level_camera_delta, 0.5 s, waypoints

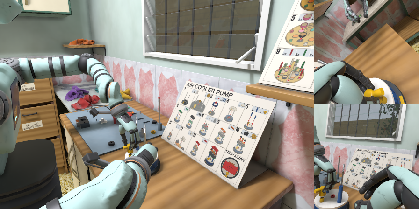R -47 300 453, -24 66 71, 70 -39 60, 12, tips 13 27 104, 18 52 106, 4 52 105. L -101 363 633, 0 100 0, -79 0 61, 13, tips 13 -25 105, 18 -49 105, 3 -52 106. Base. Camera 464, 0 32 95, 100 1 0

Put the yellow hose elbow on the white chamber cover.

R500500500500500501499t500500500i500500500m499500499 L500502498499503499487t500488497i499506498m500507497 B500500499
